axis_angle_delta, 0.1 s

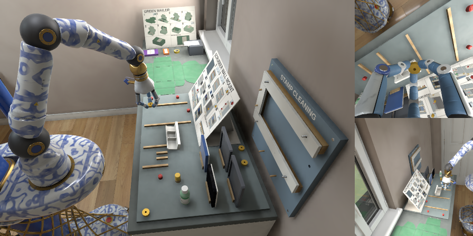R 425 300 163, 11 4 -99, 85 51 11, 19, tips 0 -17 146, 16 9 146, -16 9 146. Base. Camera 514 -517 801, 3 74 -67, 100 -8 -4

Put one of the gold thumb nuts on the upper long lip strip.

position: 2.7 -2.9 3.9; rotation: 0.18 -0.98 0.12 4.3; gripper: 0.5; thumb: 0.0 1.5 -0.8; index: -2.0 -1.2 -1.3; middle: 2.1 -0.9 -1.1
base: 0.0 0.0 0.0
